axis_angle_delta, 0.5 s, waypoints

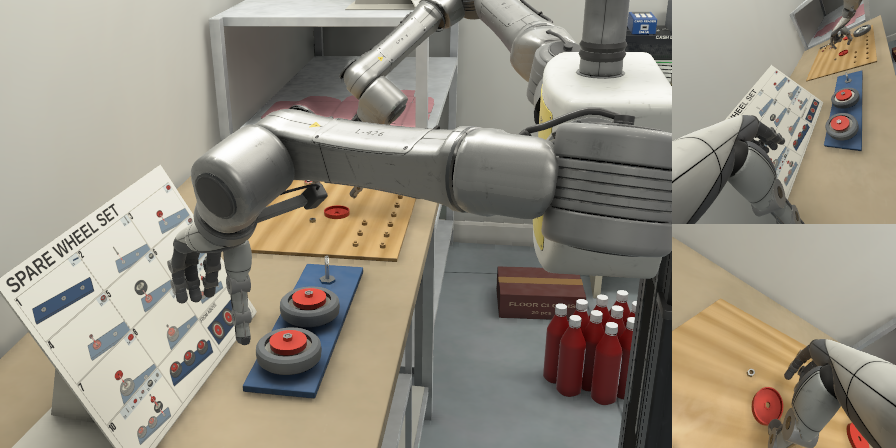R 537 -355 62, 0 0 -100, 97 -24 0, 40, tips 13 12 129, 17 90 131, 7 47 80, -11 43 71. L 501 443 231, 0 0 -100, -71 70 0, 104, tips 9 10 133, 25 -112 135, 6 -113 135, -11 -113 131. Base. Camera 186 1227 708, 20 -89 -41, -98 -20 -4

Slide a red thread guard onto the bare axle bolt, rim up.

right position: 0.1 0.2 -4.5; gripper: 4.0; thumb: 0.0 0.0 0.0; middle: 0.0 0.0 0.0; ring: 0.0 0.0 0.0
left position: 0.0 0.0 0.0; rotation: -0.98 -0.16 -0.11 0.1
base: 0.0 0.0 0.0
